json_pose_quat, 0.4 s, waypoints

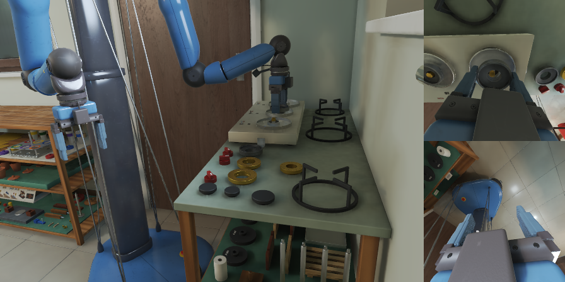R 215 -220 129, 0 0 -100, 0 -100 0, 94. L 358 464 120, 0 0 -100, 28 -96 0, 70. Base. Camera 1010 -464 384, -71 63 -32, 68 73 -7
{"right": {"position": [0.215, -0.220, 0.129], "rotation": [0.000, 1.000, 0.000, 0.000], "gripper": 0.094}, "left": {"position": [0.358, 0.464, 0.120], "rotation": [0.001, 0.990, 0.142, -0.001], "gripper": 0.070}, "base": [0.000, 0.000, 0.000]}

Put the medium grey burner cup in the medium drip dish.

{"left": {"position": [0.357, 0.465, 0.117], "rotation": [0.000, 0.990, 0.142, -0.001], "gripper": 0.060}}
